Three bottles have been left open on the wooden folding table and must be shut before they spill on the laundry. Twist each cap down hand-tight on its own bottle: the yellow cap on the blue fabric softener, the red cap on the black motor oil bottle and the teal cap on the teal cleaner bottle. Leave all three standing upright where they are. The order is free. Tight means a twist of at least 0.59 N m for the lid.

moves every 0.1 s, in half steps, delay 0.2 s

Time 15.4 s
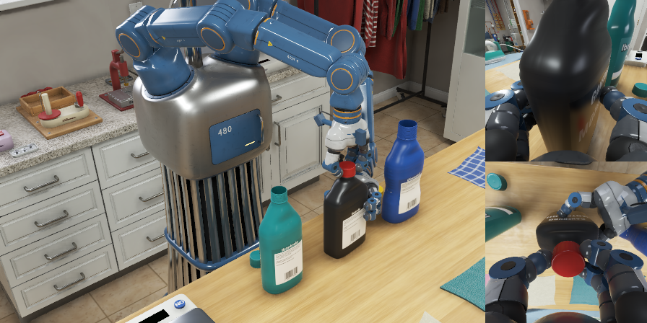C529 R549657520501600500590500543028t500474615i516524616m485525616e486585562 L554688524471509405404500529062t500550616i515466617m485466617e566624625

R497508505500606502500
R499508506500606502500
R499508506502606500500
R501508506502606500500i494488495m505486493
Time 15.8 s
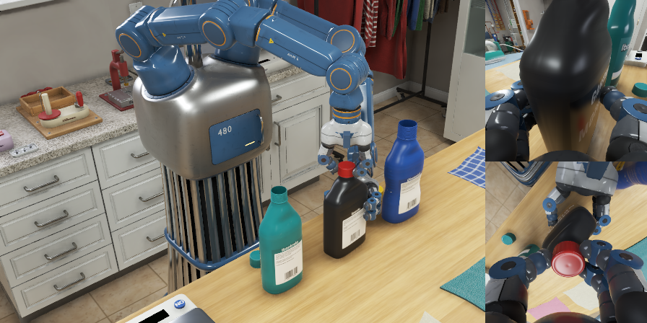C529 R549657520500600499590499456028t500474615i516524616m485525617e488583564 L554688524471509405404501529062t500550616i515466617m485466617e566624625

R501508506502606500500
R501508506502604502500
R501508504502604502500
R503508505502606500500
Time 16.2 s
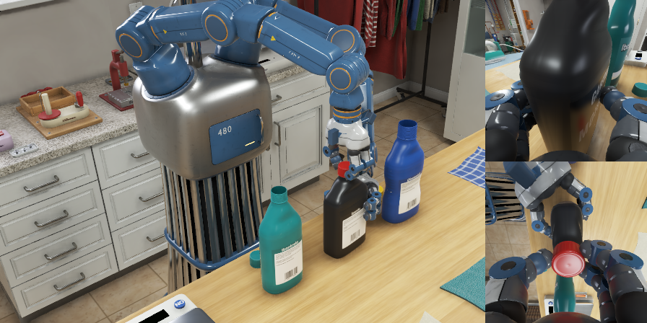C529 R549657521501600500540499409028t500474615i515525617m485525616e490583567 L554688524471509405404501529062t500550616i515466617m485466617e566624625

R503508505502606500500
R501508504502606500500
R501508504500604500500
R501508506502596500500
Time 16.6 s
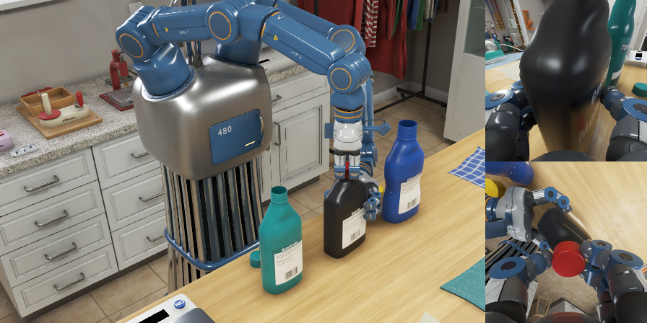C529 R550657521500600500463500407028t500474615i515525617m485525616e492584568 L554688524471509405404500529062t500550616i515466617m485466617e566624625

R501508506502584500500
R503506505502572500500t500514494i488489495m499483493
R504506503500562500500i485490495m495483492
R504506503500554500500
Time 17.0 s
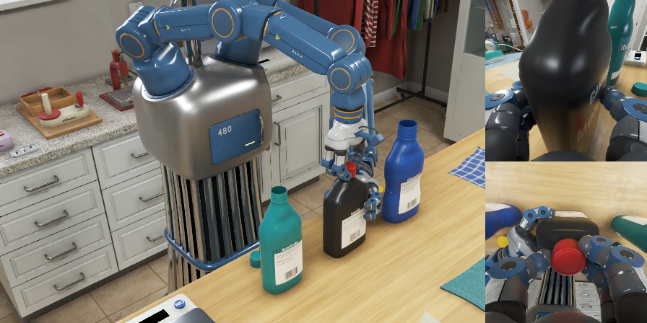C529 R550658521500600500414500450027t500475614i522522616m493527616e493585570 L554688524470509405405500530062t500550616i515465617m485465617e566624625

R502506502502550500500i482492495m492481492
R502506500502546498500
R500506500500542498500t501513493m490480492
R500506500500540500500
